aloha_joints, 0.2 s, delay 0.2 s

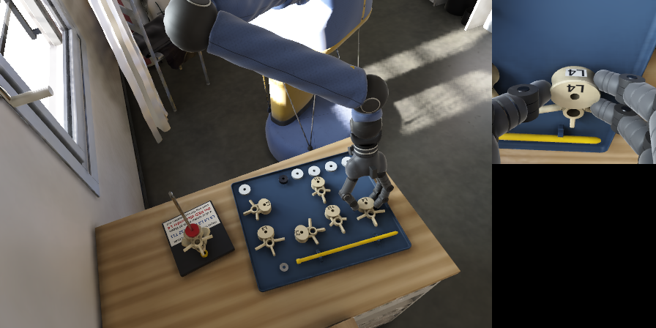R joints -22 109 5 122 -59 -14 71, 607 -625 32, 29 -19 -94, 56 83 1, 39, tips 0 -33 177, 15 28 178, -15 28 178. Torso joints 505. Base. Camera 742 -1154 935, -46 37 -81, 74 67 -11
[-0.388, 1.908, 0.086, 2.130, -1.022, -0.241, 1.244, 0.25, 0.000, -0.033, 0.177, 0.015, 0.028, 0.178, -0.015, 0.028, 0.178, 0.505, 0.000, 0.000, 0.000]

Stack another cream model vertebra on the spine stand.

[-0.220, 1.877, 0.053, 2.146, -1.140, -0.190, 1.220, 0.16, 0.000, -0.022, 0.174, 0.015, 0.017, 0.175, -0.015, 0.020, 0.176, 0.503, 0.000, 0.000, 0.000]
